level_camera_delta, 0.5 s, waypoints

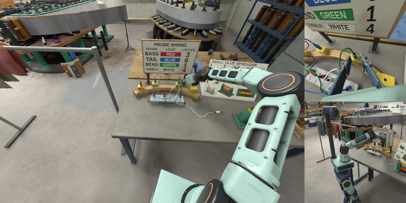R 239 574 732, -31 70 64, 90 0 44, 32. Base. Camera 711, 0 74 67, 100 0 0

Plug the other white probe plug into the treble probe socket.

R546447427504486441500 B500500500
